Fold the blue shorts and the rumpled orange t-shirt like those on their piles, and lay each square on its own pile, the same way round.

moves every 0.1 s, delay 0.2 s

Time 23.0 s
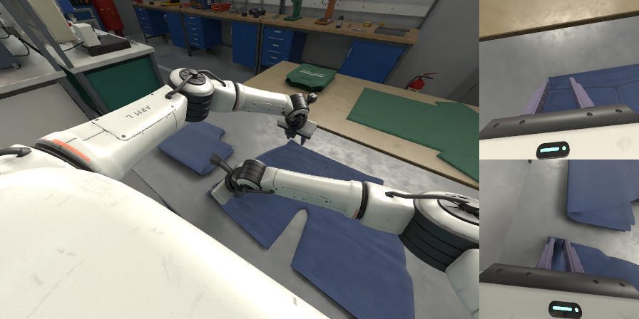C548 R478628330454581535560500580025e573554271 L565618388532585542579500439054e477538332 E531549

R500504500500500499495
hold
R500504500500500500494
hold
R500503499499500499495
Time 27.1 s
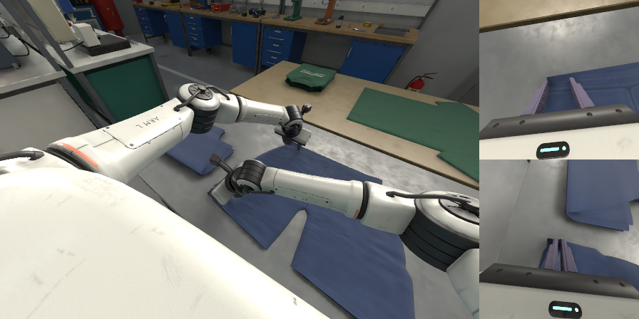C548 R479628331455581536561499580008e573554271 L565628390532585542579500439054e479545331 E531549

hold
L499503500
hold
L499503500
L499504500500500500494
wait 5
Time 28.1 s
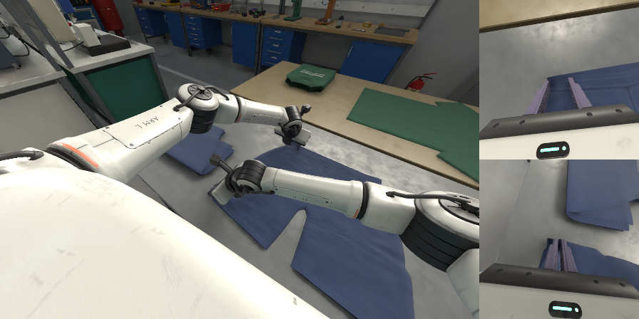C548 R479628331455581536561499580008e573554271 L565628390533584542579499439048e479545331 E531549

L499505500500500501495
hold
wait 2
L499505501499500501495
hold
L498505501500499501495
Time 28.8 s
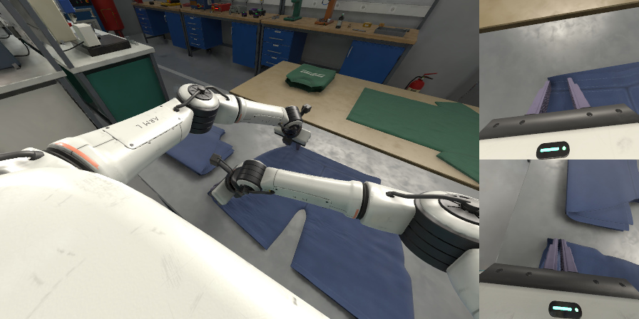C548 R479628331455581536561499580008e573554271 L565628390533584542579500439043e479545331 E531549

hold
L498505501500500501494
hold
L498504501
hold
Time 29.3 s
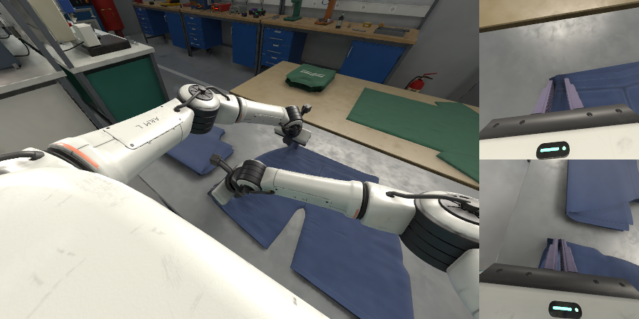C548 R479628331455581536561499580008e573554271 L565628390533585542579500439028e479545331 E531549

L498504501500500501495
hold
L498504501500500501495
hold
L498504501500499501494
hold
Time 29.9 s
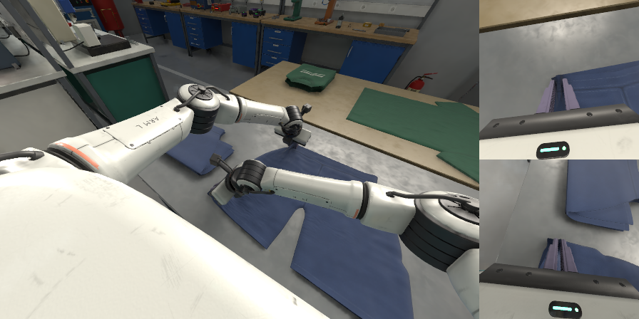C548 R479628331455581536561499580008e573554271 L565628390533585542579500439019e479545331 E531549

L499504501500500500496
hold
L498504501499500501496
L498503501
hold
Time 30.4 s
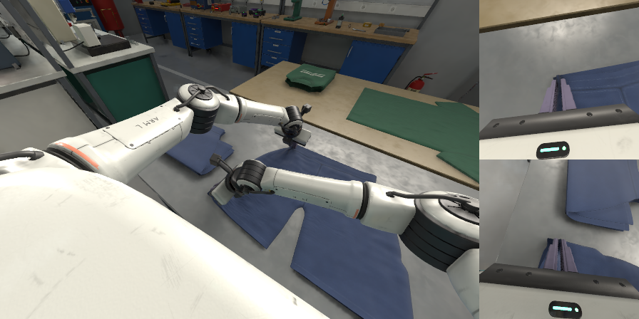C548 R479628331455581536561499580008e573554271 L565628390533584543580500439011e479545331 E531549

hold
L499504500
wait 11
L499505500
hold
L499504500
hold
hold
hold
L499504500500500500500
hold
hold
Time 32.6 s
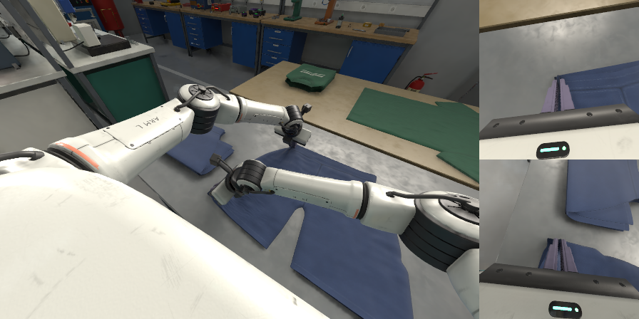C548 R479628331455581536561499580008e573554271 L565628390532585542580500439007e479545331 E531549

hold
hold
hold
hold
hold
hold
L499503500
hold
hold
L499504500
hold
hold
hold
hold
hold
L499503500
hold
L499504500
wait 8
L499503500
hold
L499504500
hold
hold
hold
hold
R501494499 L500500500
R503486498500500501500 L501496499
R506478496500500502500 L503490498500500501500
R508473494500500502500 L505485497
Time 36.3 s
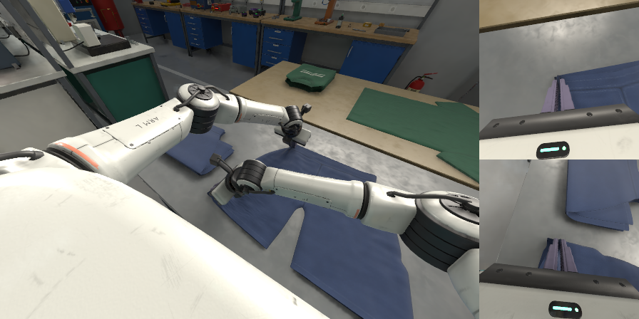C548 R479628331455582536561499580007e574553271 L565628390533584542579500439007e479545331 E531549

R510470493501500502500 L506484496
R511471492501500502490 L506485496
R513473491501499502500 L507485496
R514473490501499503500 L508486495
R515474489501500503500 L508486494
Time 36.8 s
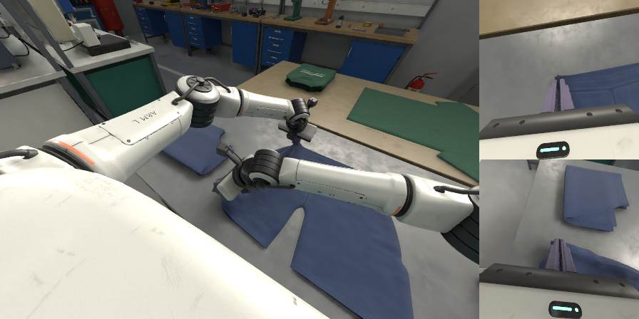C548 R484612327452579537561500579004e583546269 L567621388532585542580500439006e480541331 E531549

R516475488501500502500 L508487494
R517477488501500502500e521486488 L509488494
R518477488501500502500 L510488494
R518478487501500502500 L509488494
R518479486501500502500 L509489494
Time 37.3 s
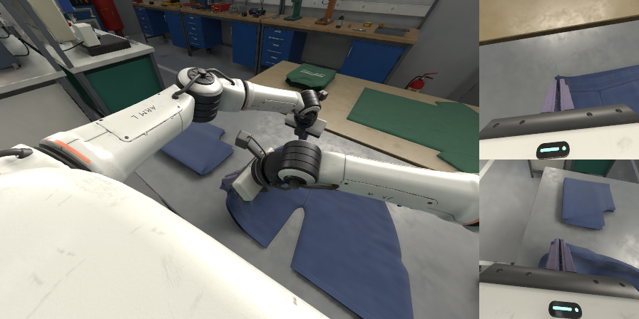C548 R492599322449576539561500579003e596540263 L571614385532585542579500439006e482537330 E531549

R519479486501500502500 L510489493
R520479487501499502500 L511489493
R520480486501499502500 L511489493
R520482485501500502500 L511490493
R521482485502500502500e519491474 L510491493
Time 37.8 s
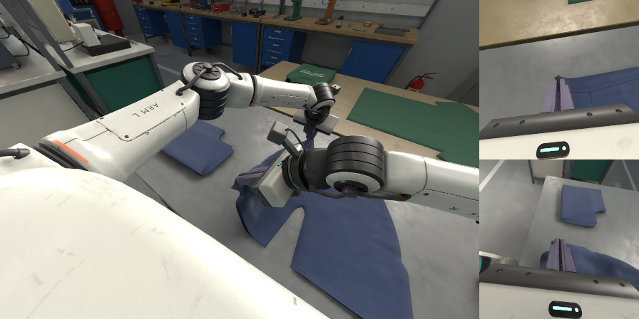C548 R503587314446573541561500579003e608535253 L576608381532585542580500439006e486534328 E531549

R521482485 L511491492
R521483484501500502500 L511491492
R522484484501500502500 L511491492
R523486484501500502500 L512492492
R523487484501499502500 L513493492
